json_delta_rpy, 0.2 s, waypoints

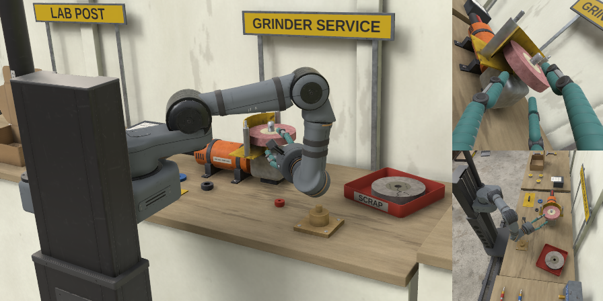R 586 -106 148, 71 70 -1, 1 1 100, 70. Camera -927 -972 753, 77 54 -33, 55 -83 -6

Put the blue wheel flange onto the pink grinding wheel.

{"arm": {"position": {"x": -8.3, "y": -8.6, "z": 26.0}, "rotation": {"roll": -4.3, "pitch": 4.2, "yaw": 0.3}}}
